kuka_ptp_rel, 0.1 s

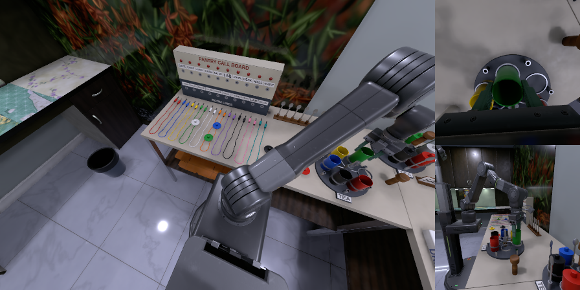R joints 43 57 56 0 66 -8, 486 -491 110, 0 0 -100, -59 -81 0, 52. Torso joints 469. Base. Camera -101 24 699, 53 21 -82, 37 -93 0

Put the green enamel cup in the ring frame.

PTP_REL {A1 -0.02, A2 0.80, A3 0.21, A4 0.00, A5 -1.01, A6 0.02}
GRIP(40.5)
